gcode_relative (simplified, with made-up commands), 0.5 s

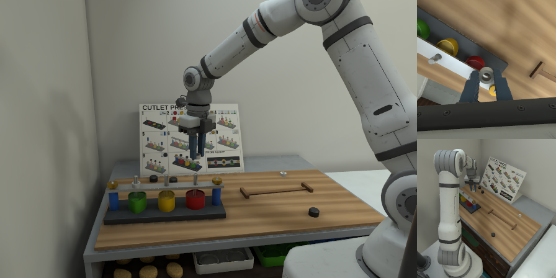R 506 319 179, 1 0 -100, 54 -84 0, 22. Base. Camera -292 488 469, 93 -24 -29, -24 -97 3

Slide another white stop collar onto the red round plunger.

G91 G1 X-40.0 Y9.7 Z13.6 A0.0 B0.0 C0.0 S12.7
